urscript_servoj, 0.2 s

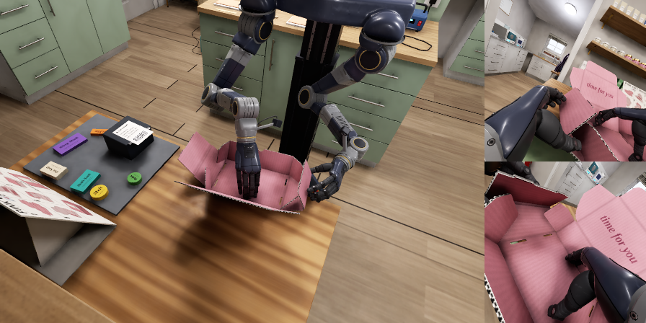R joints 22 39 -60 97 26 -76 9, 507 -17 875, 6 -4 -100, 80 59 3, 96, tips 16 -10 122, 21 104 125, 4 106 126, -12 107 121, -28 105 102. L joints 80 -31 -36 109 72 -64 -31, 453 155 909, 57 -77 -30, -82 -49 -31, 85, tips 15 3 125, 21 -96 125, 4 -97 125, -13 -97 121, -28 -96 107. Torso joints 566. Base. Camera 1065 196 1609, -62 -27 -73, -44 90 4
servoj([0.3922, 0.6728, -1.0526, 1.6932, 0.4464, -1.3337, 0.1574]) # right
rq_move(0) # right
set_thumb([0.016, -0.010, 0.122]) # right
set_index([0.021, 0.104, 0.125]) # right
set_middle([0.004, 0.106, 0.126]) # right
set_ring([-0.012, 0.107, 0.121]) # right
set_little([-0.028, 0.105, 0.102]) # right
servoj([1.3913, -0.5457, -0.6280, 1.9068, 1.2582, -1.1232, -0.5414]) # left
rq_move(30) # left
set_thumb([0.015, 0.003, 0.125]) # left
set_index([0.021, -0.096, 0.125]) # left
set_middle([0.004, -0.097, 0.125]) # left
set_ring([-0.013, -0.097, 0.121]) # left
set_little([-0.028, -0.096, 0.107]) # left
set_torso([0.566])
set_base([0.000, 0.000, 0.0000])

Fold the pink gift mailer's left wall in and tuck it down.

servoj([0.3666, 0.6684, -1.0500, 1.6862, 0.4027, -1.3399, 0.2148]) # right
set_thumb([0.017, -0.008, 0.123]) # right
set_index([0.021, 0.106, 0.125]) # right
set_little([-0.028, 0.104, 0.103]) # right
servoj([1.4062, -0.4575, -0.6749, 1.8702, 1.2645, -1.1333, -0.4859]) # left
rq_move(33) # left
set_thumb([0.015, 0.003, 0.124]) # left
set_index([0.021, -0.096, 0.126]) # left
set_middle([0.004, -0.096, 0.125]) # left
set_little([-0.027, -0.098, 0.106]) # left
set_base([0.000, 0.000, -0.0005])
